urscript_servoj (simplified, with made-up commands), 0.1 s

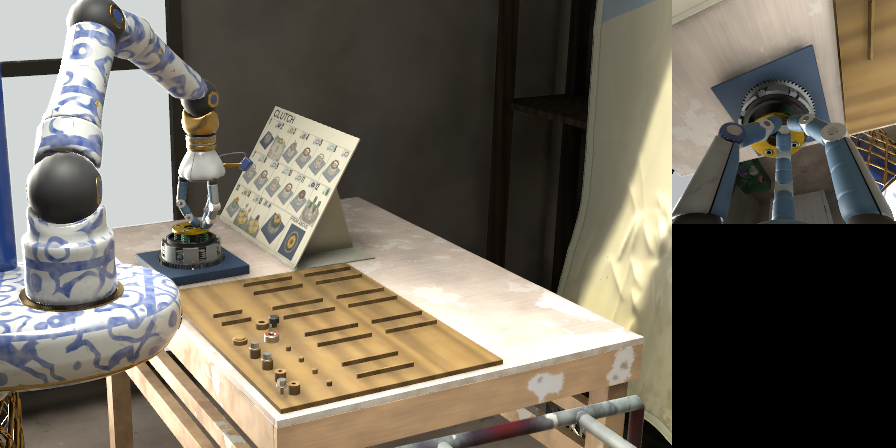R joints -81 43 -28 89 24 53 168, 304 456 107, 0 0 -100, -54 -84 0, 8, tips 0 -12 146, 11 6 146, -11 6 146. Torso joints 531. Base. Camera 144 -1590 708, 20 94 -29, 98 -21 1
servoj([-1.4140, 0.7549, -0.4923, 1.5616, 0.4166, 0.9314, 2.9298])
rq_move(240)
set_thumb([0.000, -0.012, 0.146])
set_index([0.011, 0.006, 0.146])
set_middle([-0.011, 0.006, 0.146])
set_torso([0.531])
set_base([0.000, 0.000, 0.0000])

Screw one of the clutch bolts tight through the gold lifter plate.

servoj([-1.4140, 0.7562, -0.4909, 1.5631, 0.4176, 0.9259, 2.9306])
rq_move(232)
set_thumb([0.000, -0.014, 0.146])
set_index([0.013, 0.008, 0.146])
set_middle([-0.013, 0.007, 0.147])
